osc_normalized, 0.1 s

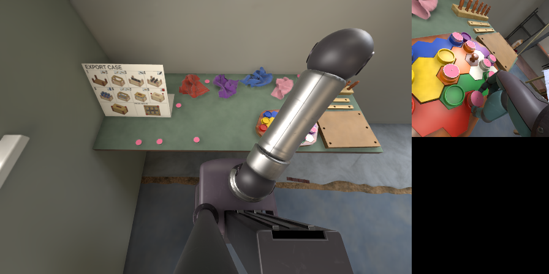R 325 -322 60, 0 1 -100, 36 -93 -1, 20, tips 15 21 124, 15 69 126, 6 44 66, -10 42 59, -21 40 54. Base. Camera 1 153 797, 41 0 -91, 0 -100 0

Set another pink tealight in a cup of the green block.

[0.000, 0.000, 0.000, 0.000, 0.000, 0.000, 0.52, 0.001, -0.014, 0.000, 0.000, 0.015, 0.001, 0.000, 0.000, 0.000, 0.000, 0.000, 0.000, 0.000, 0.000, 0.000, 0.000, 0.000, 0.000]
